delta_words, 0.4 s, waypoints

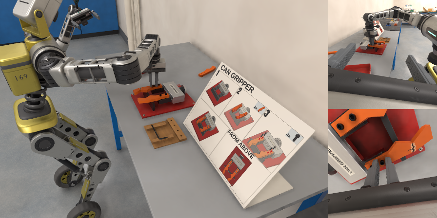R -51 580 975, 0 100 0, -100 0 -8, 15. L -410 384 1298, 59 7 -80, -79 26 -56, 110. Base. Camera 657, 0 60 80, 100 0 0

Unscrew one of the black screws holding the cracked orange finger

R right 0 ccw 18 close 12 B500500500
